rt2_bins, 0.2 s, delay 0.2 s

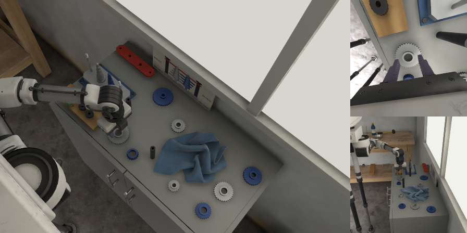R 535 104 47, 1 0 -100, 100 1 1, 48. Base. Camera 292 -294 1081, 37 25 -90, 67 -73 7

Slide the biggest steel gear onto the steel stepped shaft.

0 127 128 123 128 128 128 143 128 128 128
